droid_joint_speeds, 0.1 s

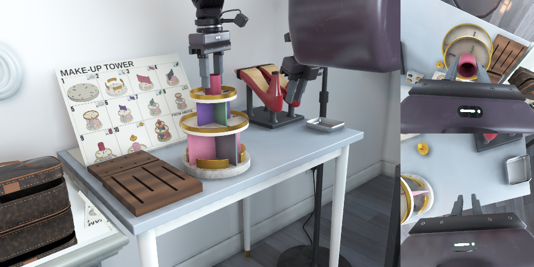R joints 107 41 -122 134 -68 -24 4, 388 -157 151, 34 -3 -94, -8 -100 0, 20. L joints 132 20 -132 115 -51 25 -160, 425 90 227, -1 0 -100, -34 94 0, 41. Torso joints 737. Base. Camera -330 567 389, 82 -47 -32, -51 -86 -6

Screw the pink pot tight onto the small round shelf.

[0.00, 0.01, 0.00, 0.01, 0.00, -0.01, 0.00, 0.82, 0.00, 0.00, 0.00, 0.00, 0.00, 0.00, -0.01, 0.67, 0.001, 0.000, 0.000, 0.00]
